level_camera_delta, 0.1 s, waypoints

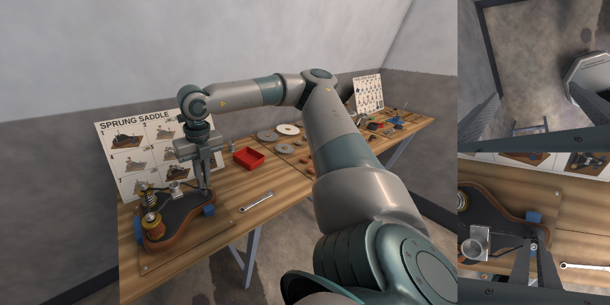R -81 380 380, 0 100 0, 86 0 50, 12. L -588 302 -131, 1 100 0, 87 -1 49, 128. Base. Head -38 35. Camera 488, 0 57 82, 100 0 0

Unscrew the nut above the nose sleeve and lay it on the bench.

R501498500500441500488 L501500500501499499500 B500501500 E503500
